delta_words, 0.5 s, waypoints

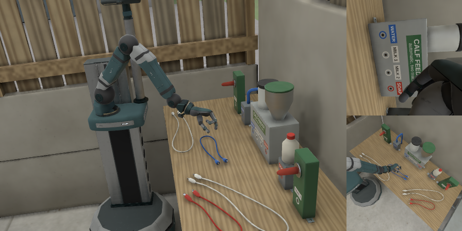R 103 818 1568, 32 71 -62, 95 -22 24, 14, tips 15 27 124, 16 67 125, 6 44 75. Base. Camera 1780, -5 42 91, 99 11 0

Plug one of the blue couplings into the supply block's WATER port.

R right 14 up 1 away 11 tipaway 2 tipright 1t500500500i500500500m500500500 B500500500
